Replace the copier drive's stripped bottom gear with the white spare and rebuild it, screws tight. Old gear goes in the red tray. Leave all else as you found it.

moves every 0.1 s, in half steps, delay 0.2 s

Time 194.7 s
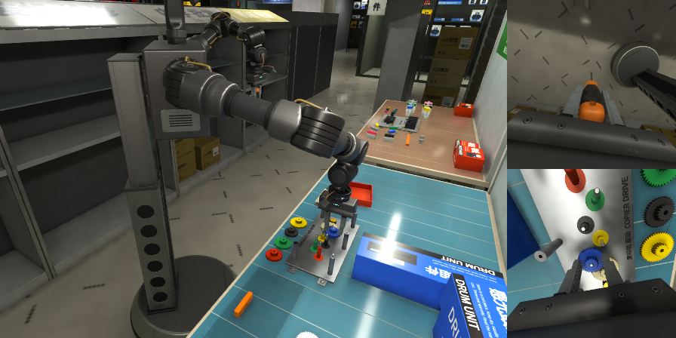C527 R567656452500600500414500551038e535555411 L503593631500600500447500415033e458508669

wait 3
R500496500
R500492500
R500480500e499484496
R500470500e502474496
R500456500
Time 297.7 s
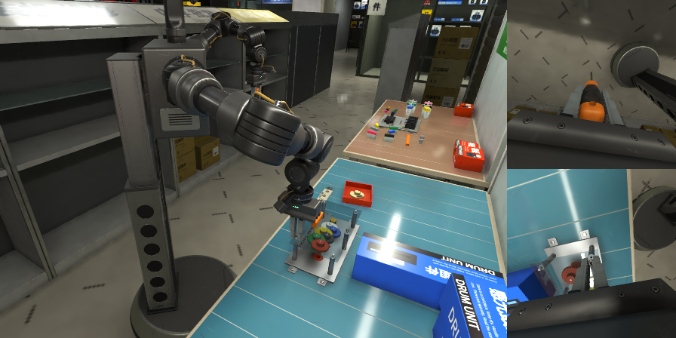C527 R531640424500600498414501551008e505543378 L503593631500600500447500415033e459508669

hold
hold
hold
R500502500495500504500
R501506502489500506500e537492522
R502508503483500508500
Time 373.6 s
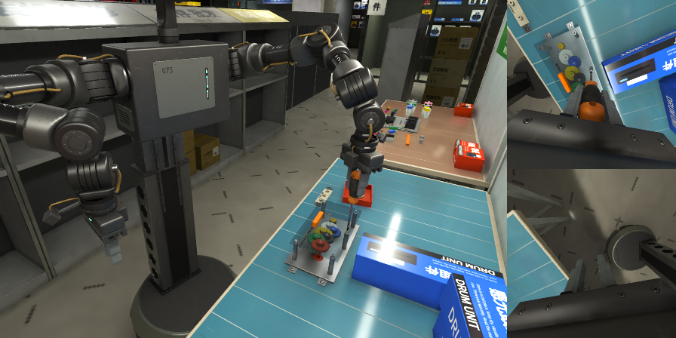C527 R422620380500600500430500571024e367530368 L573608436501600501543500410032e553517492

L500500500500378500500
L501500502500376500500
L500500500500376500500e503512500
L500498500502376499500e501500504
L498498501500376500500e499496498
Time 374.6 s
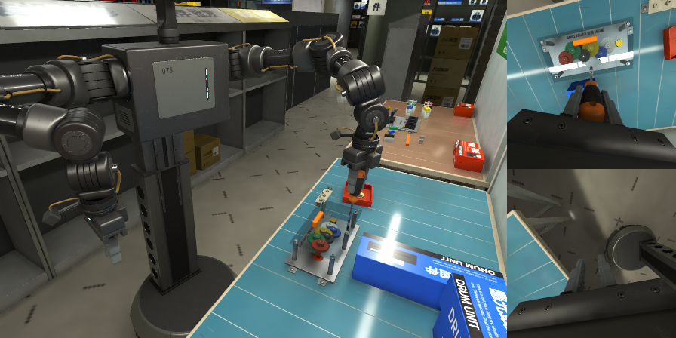C527 R422620380500600500430500571024e367530368 L572607437499600501581501558032e555522493

L498500501500374500500e504498505
L498498501500376500500e502498503
L500498500501376502500e504502505
L500500500501376502500e504504505
L500500500500376500500e502498503
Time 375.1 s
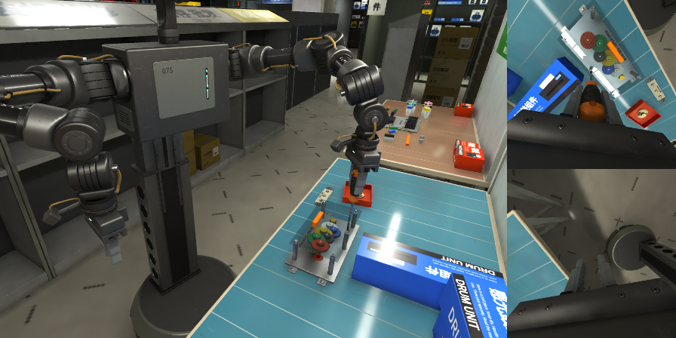C527 R422620380500600500430500571024e367530368 L572607437499600499490500600032e556521494

L500500500500376500500e501498502
L499498498500374500500e500498500
L500498500500374500500e500500500
L498500501500376500500e500500500
L500502500500392500500e499500498
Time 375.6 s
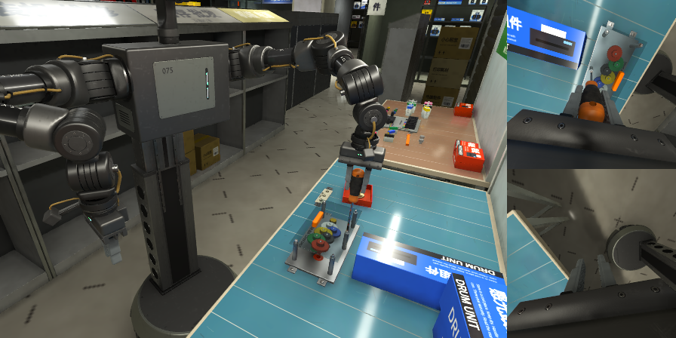C527 R422620380500600500430500571024e367530368 L572607436500600498405500532032e557522495

L500508500500420500500
L500510500500478500500
L498508501500548500500
L500504503500602500500
L500504503501624502500
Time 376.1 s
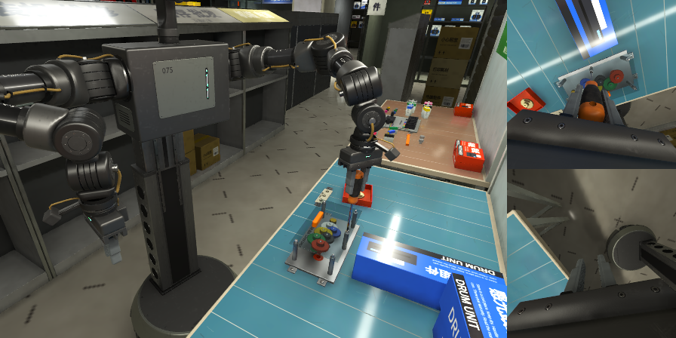C527 R422620380500600500430500571024e367530368 L572608436501600498409500459033e557522495

L501504502501628502500
L498504501502628499500
L498504501502628499500e494496495
L500504503500628500500
L501504502501628502500e496504495
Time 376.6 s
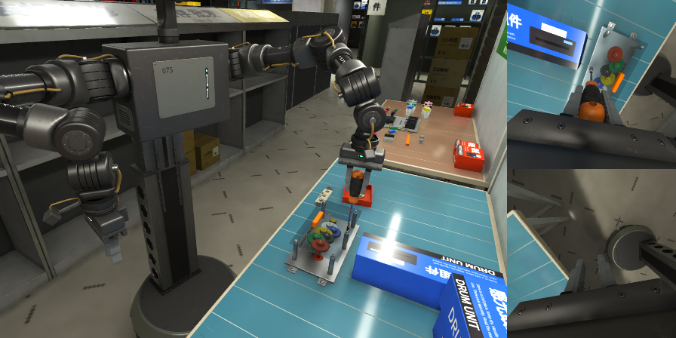C527 R422620380500600500430500571024e367530368 L572608436499600498413500549032e556518495

L501504502501628502500e498504497
L500504503500626500500e498506494
L500504503500628500500e499506496
L500504503500628500500e497506492
L501504502500628500500
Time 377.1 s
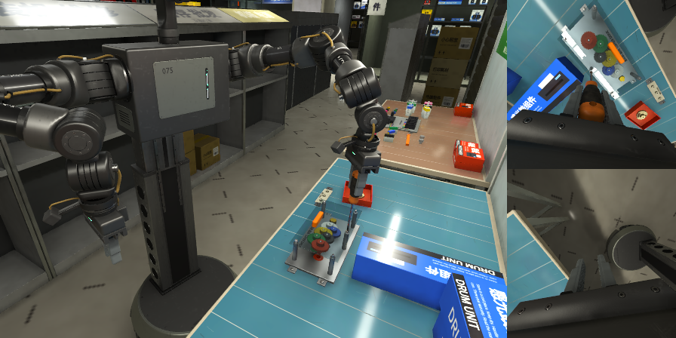C527 R422620380500600500430500571024e367530368 L572608437498600499499501600032e555518494

L501504502500628500500e494500492
L500504500500626500500e496502495
L500504500502626499500e496504495
L500504500500626500500e499506496
L501504502500628500500e499504496
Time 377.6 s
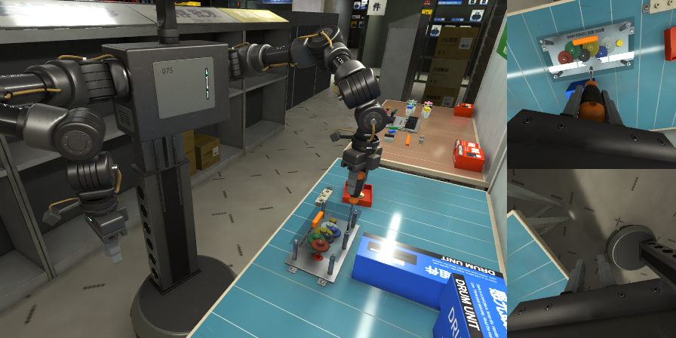C527 R422620380500600500430500571024e367530368 L573608437499600501581501559032e554518493

L501504502501628502500e500504500
L501504502501628502500
L500504500500626500500e501500502
L498504501500604500500
L498504501500558500500
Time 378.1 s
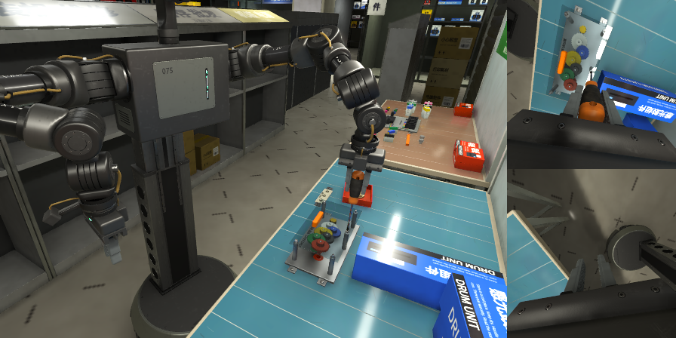C527 R422620380500600500430500571024e367530368 L573608436501600501587500451032e553518492

hold
hold
hold
L501498502
L501494502501494502500
L501492502501454502500
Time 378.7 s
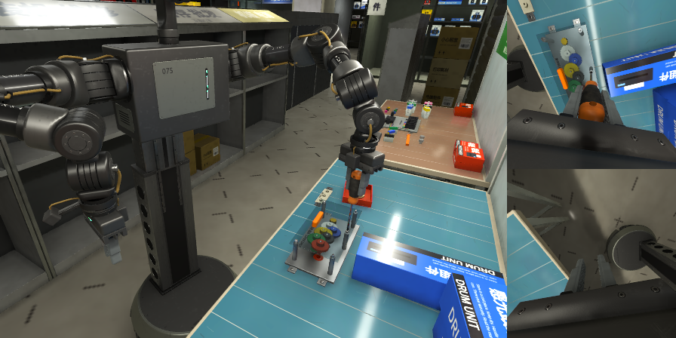C527 R422620380500600500430500571024e367530368 L573608436502600500556499417032e553517493

L498494501501410502500
L498498501500382500500
L501500502500376500500
L501500502502376499500e504514502
L500500500500376500500e502506499
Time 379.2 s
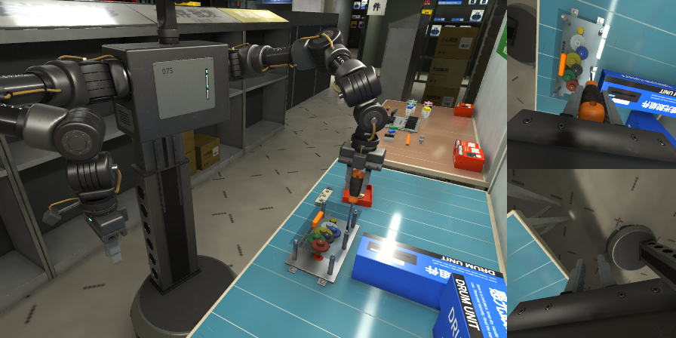C527 R422620380500600500430500571024e367530368 L572607437500600501593500463032e554520492

L497498500500376500500e500496500
L498498501500376500500
L498498501500374500500e504500505
L500500503500374500500e504498505
L500500500500376500500e502496503
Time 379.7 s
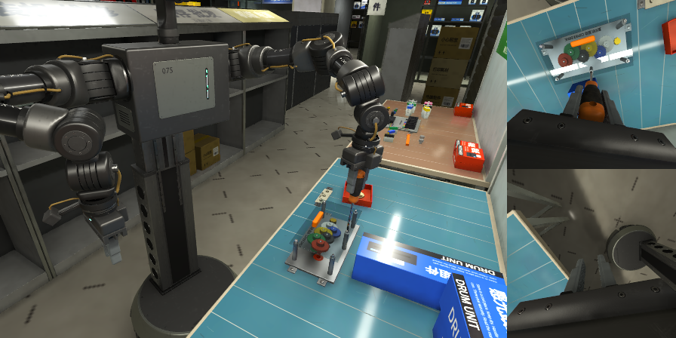C527 R422620380500600500430500571024e367530368 L572607437499600501585500553032e555522493

L498500501500376500500e505498506
L498500501500376500500e505500506
L498498501500374500500e504498505
L500498500501376502500e502502503
L500498500501376502500e501500502
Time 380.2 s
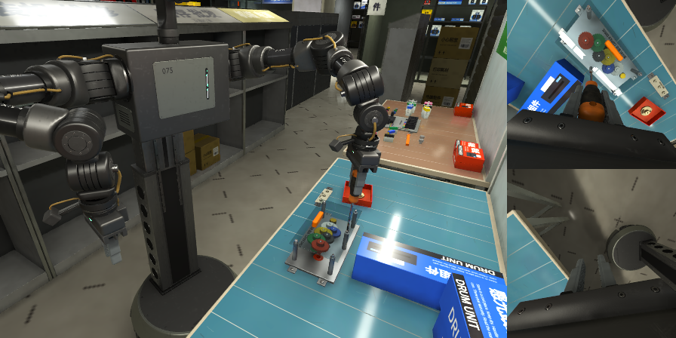C527 R422620380500600500430500571024e367530368 L572607437499600499497500600032e556522494

L500500500500374500500e501498502
L499500498500374500500e502500503
L499500498500376500500e501502502
L500500500500374500500e500500500
L500498500500376500500e499498498
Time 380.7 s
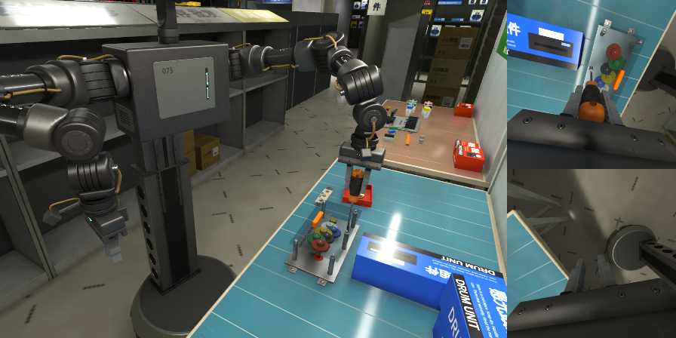C527 R422620380500600500430500571024e367530368 L572607436500600498407500538032e557522495

L500500500500380500500e499500498
L500504500500404500500
L500510500500442500500e499508496
L500508500500514500500e497492500
L500506503500578500500
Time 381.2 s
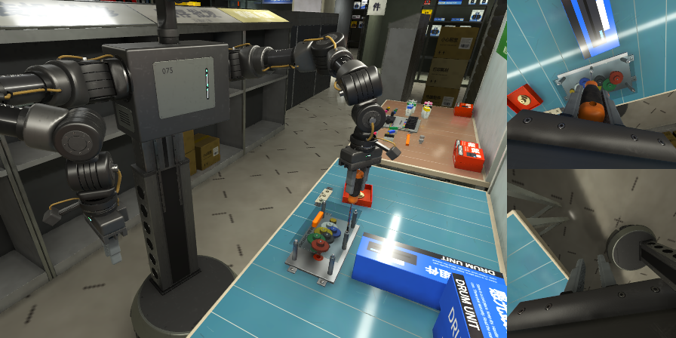C527 R422620380500600500430500571024e367530368 L572607436501600499412500453032e557522495

L498504501500616500500
L500504503500626500500
L500504500503628500500
L501504502503628500500e495496496
L500504503502628499500e498506494
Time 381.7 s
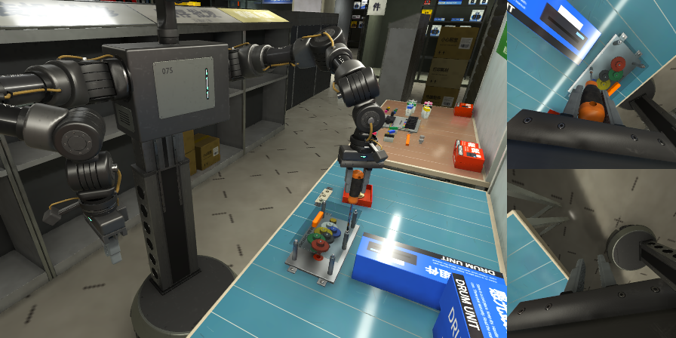C527 R422620380500600500430500571024e367530368 L572608436500600498401500516032e556519495

L500504503500626500500
L500504503500626500500e499502498
L501504502500626500500e498506494
L501504502500628500500e499508496
L501504502500626500500e497506492
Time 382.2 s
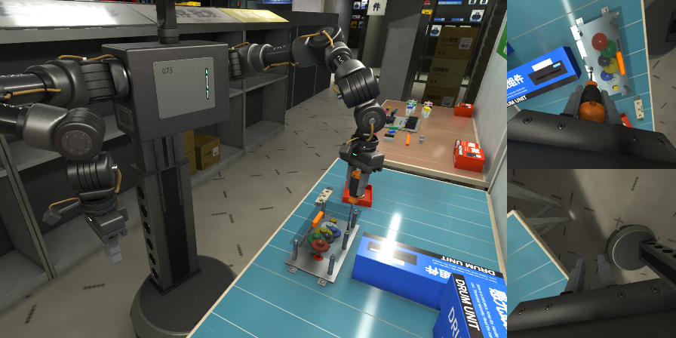C527 R422620380500600500430500571024e367530368 L572608437499600499464501593032e555518494

L501504502500626500500
L501504502500626500500e496506491
L501504502500628500500e497506492
L500504500500628500500e498508494
L500504500500626500500e498502497
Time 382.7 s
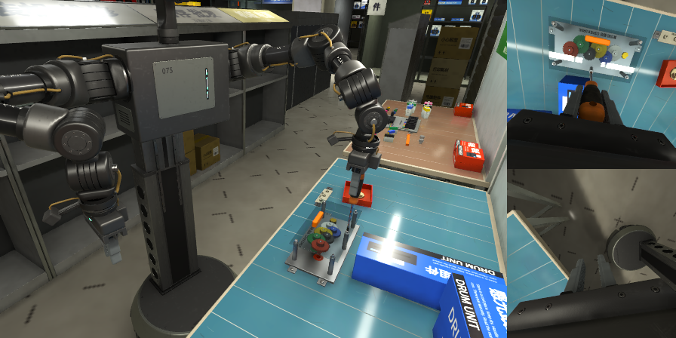C527 R422620380500600500430500571024e367530368 L572608437499600500563501578032e554518493

L500504500500624500500e498502497
L501504502500626500500e499500498
L501504502500626500500e502504499
L501504502501628502500
L500504500501620502500e500502500
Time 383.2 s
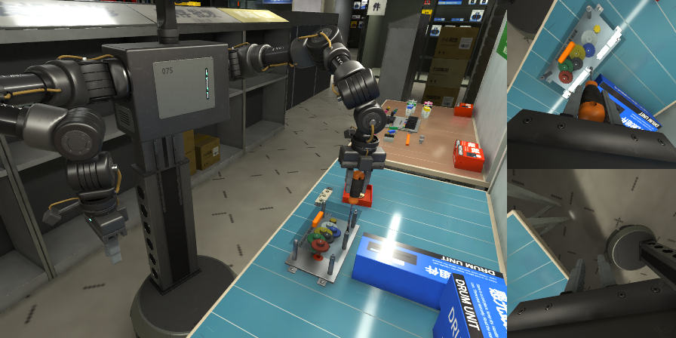C527 R422620380500600500430500571024e367530368 L573608437500600501599500485032e553518492

L498504501501580502500
L498504501500536500500
hold
hold
L501504502501500502500
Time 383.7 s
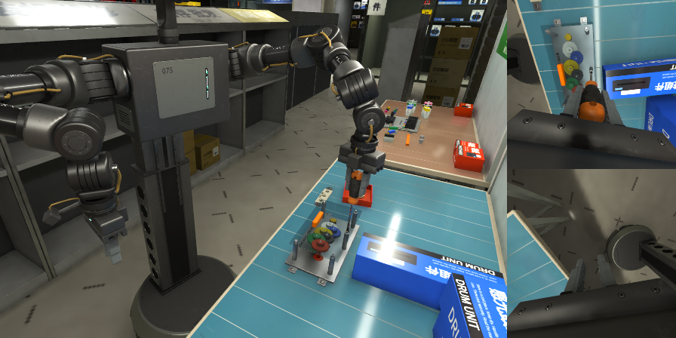C527 R422620380500600500430500571024e367530368 L573608436501600501568500427032e554518492

hold
hold
L498498501
L498494501501492502500
L498492501501454502500
L500494503501410502500
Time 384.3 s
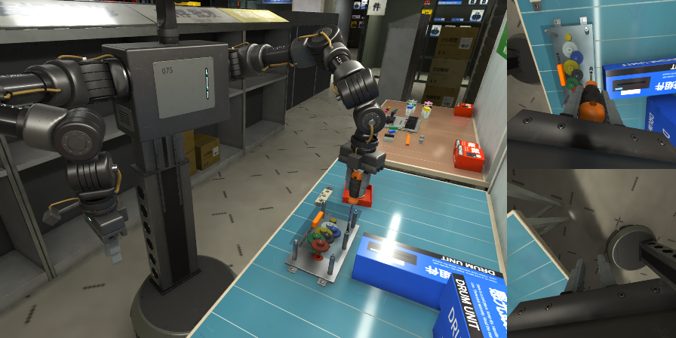C527 R422620380500600500430500571024e367530368 L573608436501600501568500426032e554518492

L501498502500382500500
L501500502500376500500e506518501
L501500502500376500500e503508500
L500498500502376499500e500502500
L498498501502376499500e501500502
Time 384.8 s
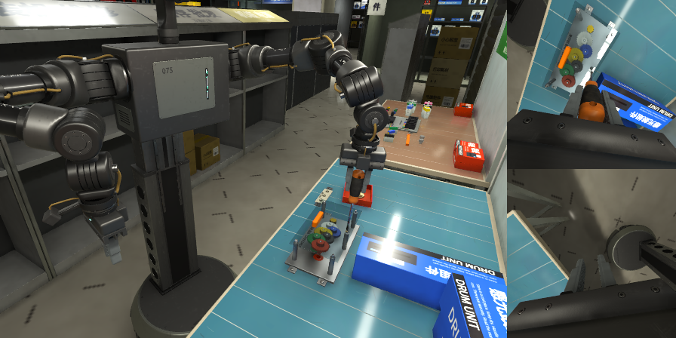C527 R422620380500600500430500571024e367530368 L573607437499600501599501487032e555522493

L498498501500374500500e504498505
L498500501500374500500
L500500500500374500500e505502506
L500500500500376500500e504498505
L500498500500376500500e502494503
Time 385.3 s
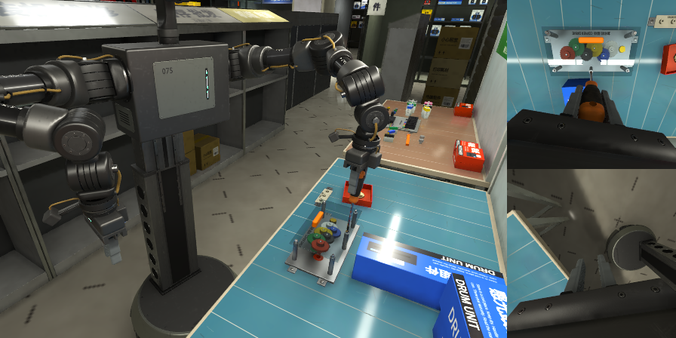C527 R422620380500600500430500571024e367530368 L573607437499600501569500573032e555522493

L497498500500374500500e504498505
L497500500500374500500e504502505
L500500500500376500500e504502505
L500500500501376502500e502502503
L500500500501374502500e501502502
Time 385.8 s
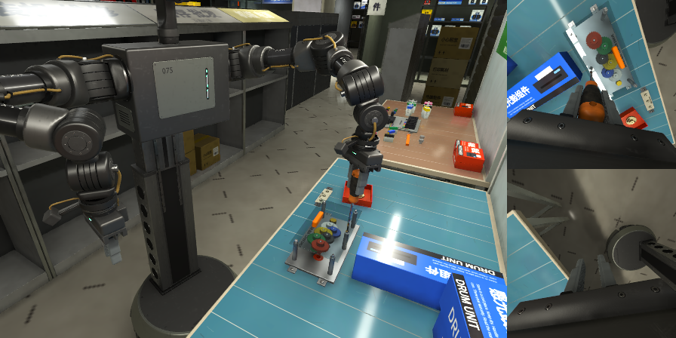C527 R422620380500600500430500571024e367530368 L572607436499600499462501592032e556522495

L500498500500376500500e500496500
L500498500500376500500e501500502
L500498500500376500500e500500500
L500500500500374500500e498500497
L500500500500380500500e496496495
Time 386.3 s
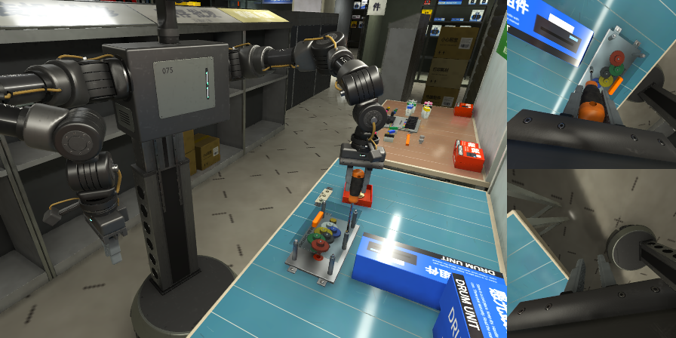C527 R422620380500600500430500571024e367530368 L572607436500600498401500514032e557522495

L499504498500406500500e496498495
L500510500500444500500
L500510500500514500500
L501506502500578500500
L500504503500616500500
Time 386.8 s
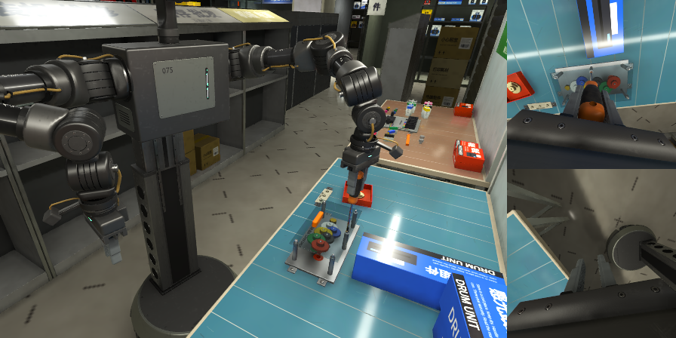C527 R422620380500600500430500571024e367530368 L572608436501600499424500435032e556522494

L500504503500626500500
L501504502500628500500
L501504502500628500500e495496494
L498504501502626499500
L500504503502626499500e498504497
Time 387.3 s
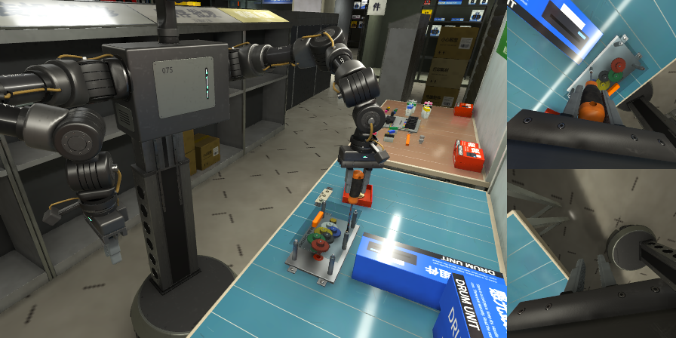C527 R422620380500600500430500571024e367530368 L572608436500600498401500511032e556518495

L500504503500628500500e499506496
L501504502500628500500e499508496
L501504502500628500500
L501504502500626500500e496502495
L501504502500628500500e498508494
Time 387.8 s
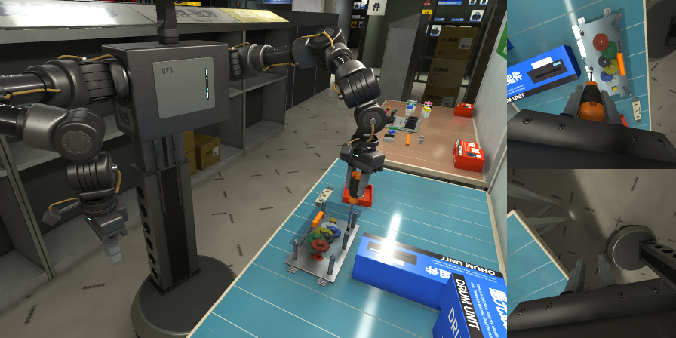C527 R422620380500600500430500571024e367530368 L572608436499600499460501592032e555518494

L501504502500628500500e498508494
L501504502500628500500e496502495
L501504502500626500500e496502495
L501504502500628500500e498502497
L501504502500626500500e499506496
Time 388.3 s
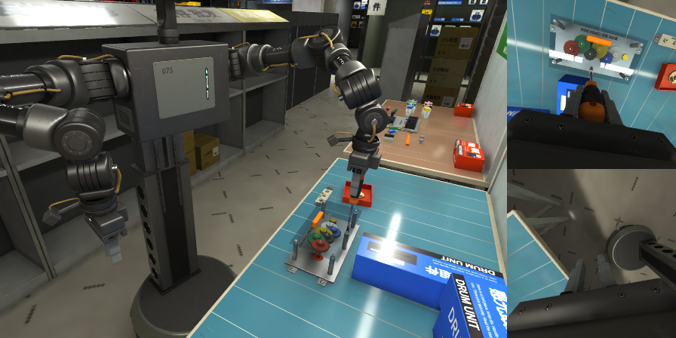C527 R422620380500600500430500571024e367530368 L573608437498600500559501580032e554519493

L500504500500628500500e499502498
L500504500500628500500e499502498
L500504500500626500500e499500498
L500504500500618500500e500500500
L501504502501582502500
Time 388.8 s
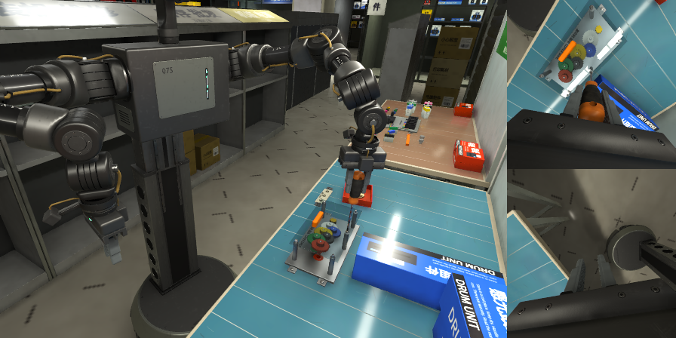C527 R422620380500600500430500571024e367530368 L573608436500600501599500489032e553519492

hold
hold
hold
L498498501500502500500
L498494501500494500500
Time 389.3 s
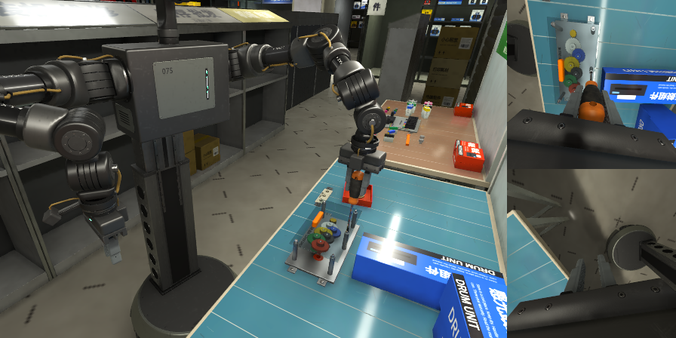C527 R422620380500600500430500571024e367530368 L573608436501600501578500438032e553518492

L498492501500454500500
L501494502501410502500
L500498503501382502500
L501500502500376500500
L500500500502376499500e504512502
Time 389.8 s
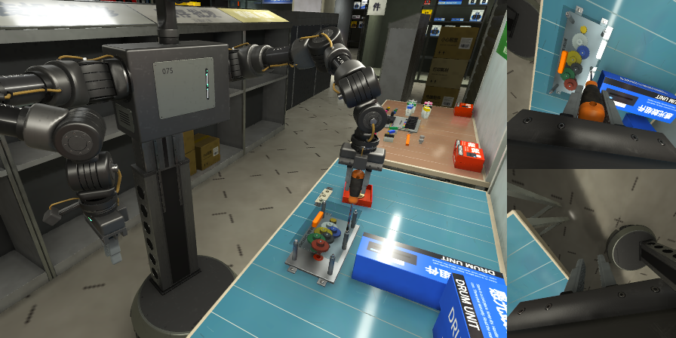C527 R422620380500600500430500571024e367530368 L573607437500600501596501471032e554519493

L500498500500376500500e502500503
L498498501500376500500e501496502
L498498501500376500500e504498505
L498500501500374500500e504498505
L500500500500374500500e504500505
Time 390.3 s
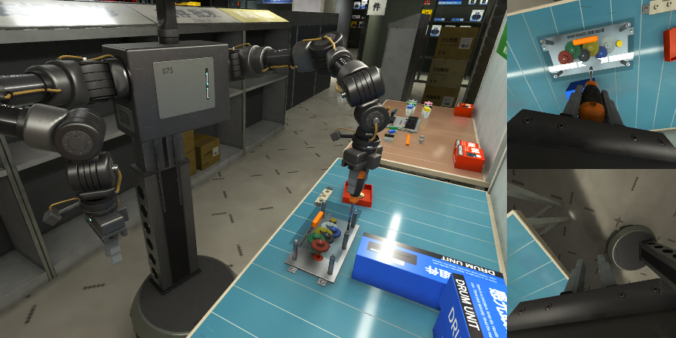C527 R422620380500600500430500571024e367530368 L573607437499600501580501560032e555522493

L500500500500374500500e504500505
L500498500500374500500e505500506
L498500501500376500500e505500506
L498500501500374500500e504498505
L500500500501376502500e501502502
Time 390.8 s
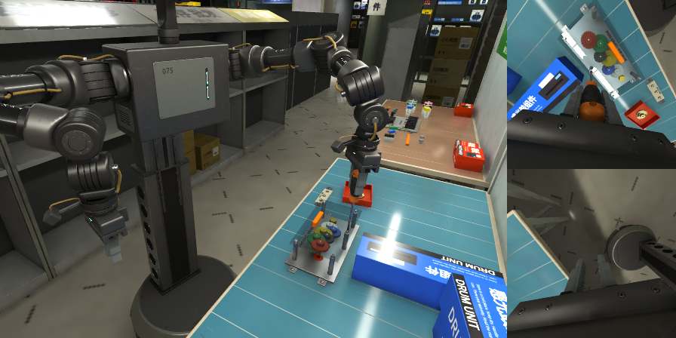C527 R422620380500600500430500571024e367530368 L573607437499600499478501597032e556522494

L499498498501376502500e501502502
L499500498500376500500e501502502
L499498498500376500500e500498500
L500498500500374500500e500500500
L500498500500374500500e498498497
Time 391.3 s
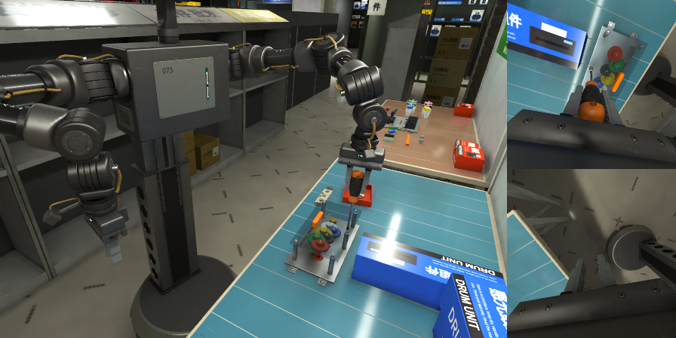C527 R422620380500600500430500571024e367530368 L572608436500600498405500530032e557522495

L500500500500376500500e498500497
L502500499500382500500e498502497
L502504499500404500500
L500510500500442500500
L500510503500512500500
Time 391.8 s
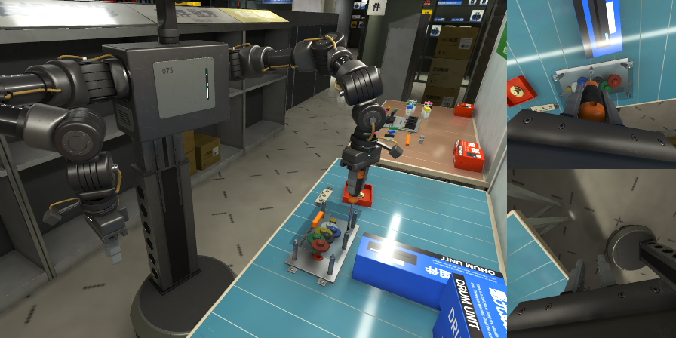C527 R422620380500600500430500571024e367530368 L573607436501600499425500434032e556522494

L500504503500572500500
L500504503500610500500
L501504502500618500500
L501504502500620500500
L498504501502620499500
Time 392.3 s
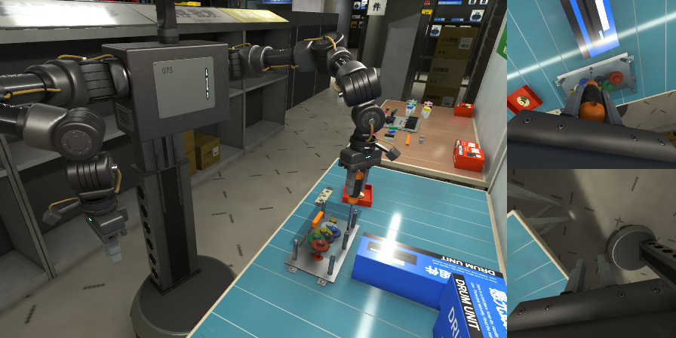C527 R422620380500600500430500571024e367530368 L572608436501600498411500454032e557522495

L498504501502622499500
L500504503502620499500e495498494
L501504502500620500500
L501504502500620500500e498506494
L501504502500620500500e498502497
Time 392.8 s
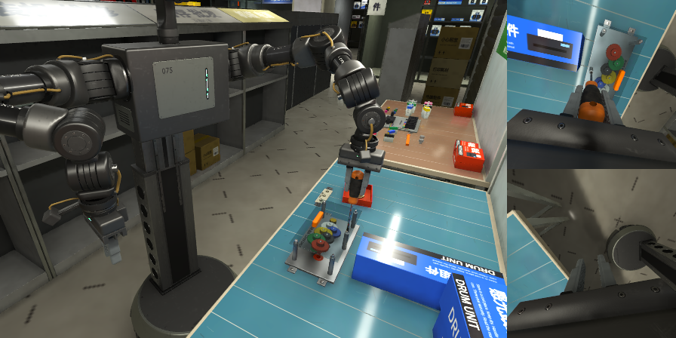C527 R422620380500600500430500571024e367530368 L572608436500600498413501548032e555518495

L500504503500620500500e499508496
L501504502500620500500e498508494
L501504502500620500500
L501504502500620500500e495502494
L500504503499620498500e498504494
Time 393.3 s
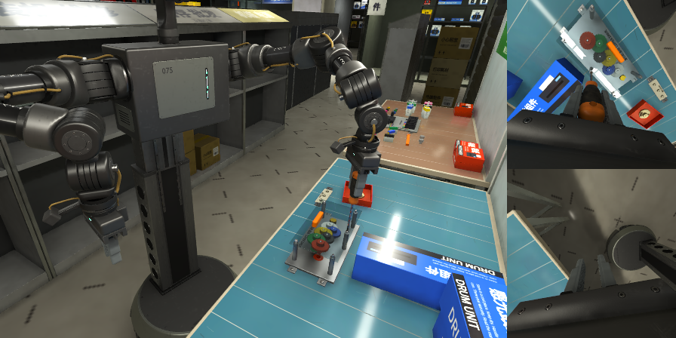C527 R422620380500600500430500571024e367530368 L572608436498600500502501600032e555519494

L500504503500622500500e498508494
L501504502500620500500
L501504502500622500500e496500495
L500504500500616500500e498504497
L500504500500580500500
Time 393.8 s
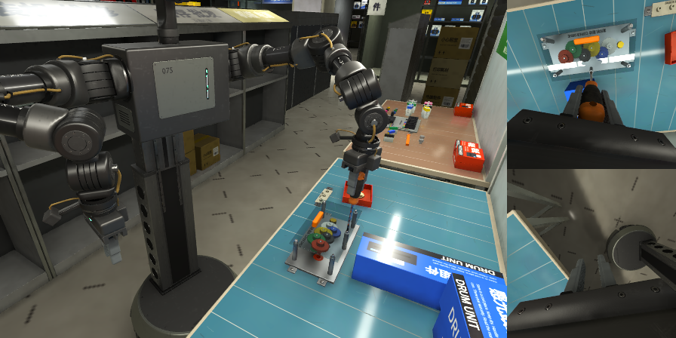C527 R422620380500600500430500571024e367530368 L573608437499600501584501555032e554519493

hold
L498504501500514500500
hold
hold
L501504502501496502500
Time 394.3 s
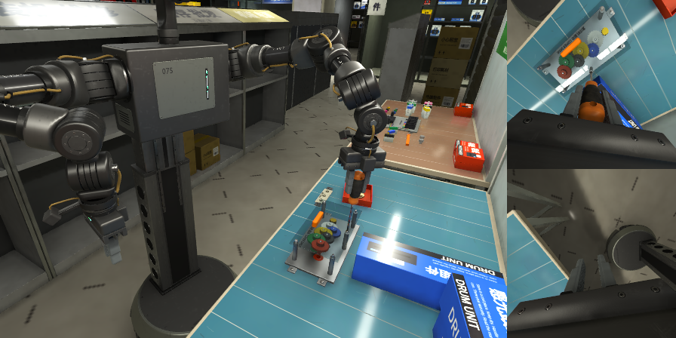C527 R422620380500600500430500571024e367530368 L573608437500600501599500515032e554519492

L501504502501486502500
L501498502
L500490503500486500500
L498488501500458500500
L498490501500418500500
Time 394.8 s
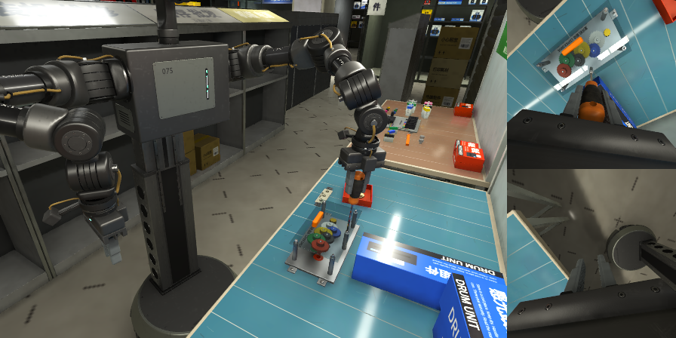C527 R422620380500600500430500571024e367530368 L573608437499600501598500521032e554519492

L498494501500392500500
L501496502500386500500e508514504
L500494500500388500500e504498505
L500496500501388502500e500492503
L498494501500386500500
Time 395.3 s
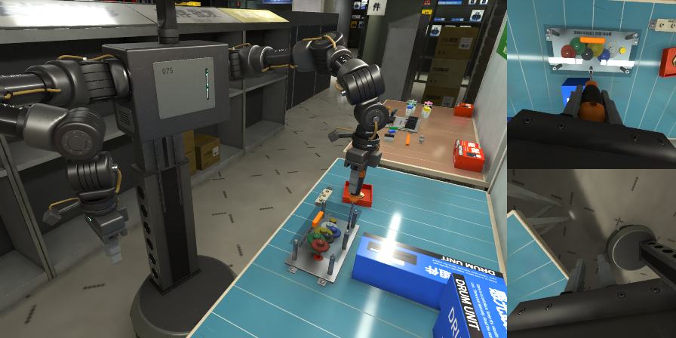C527 R422620380500600500430500571024e367530368 L573606437499600500558500581032e555522494

L498494501500386500500e504498505
L498494501500386500500e503490508
L500496500500388500500
L500494500500386500500e501496502
L500496500501386502500e500494503
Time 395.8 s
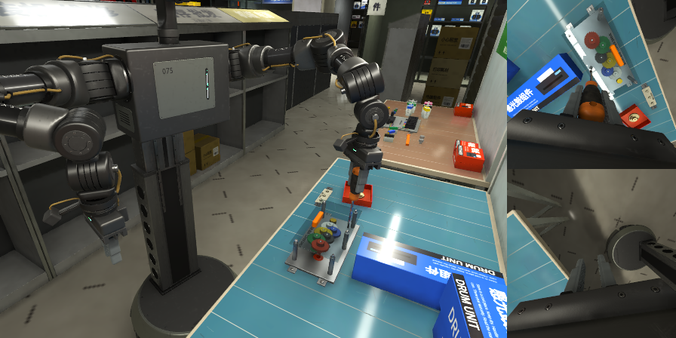C527 R422620380500600500430500571024e367530368 L572605437499600499477500597032e556520495

L499494498500388500500
L497494500500388500500e501498502
L500494500500384500500e500498500
L500494500500392500500e497490500
L493490498500426500500
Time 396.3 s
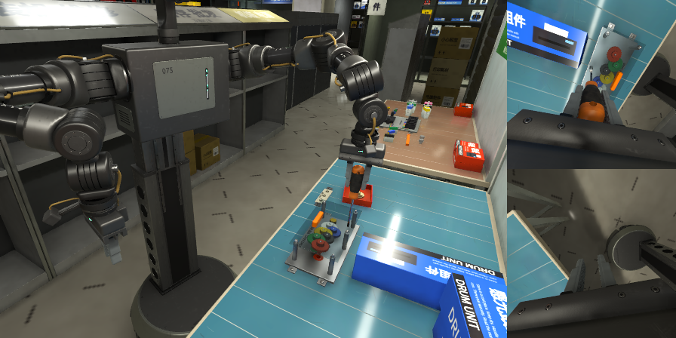C527 R422620380500600500430500571024e367530368 L572604437500600498404500529032e557520495

L481484494500462500500
L458480487500478500500e488478494
L429480478500474500500e480472487
L404484469500466500500e470468477
L389490466501460502500e468486467
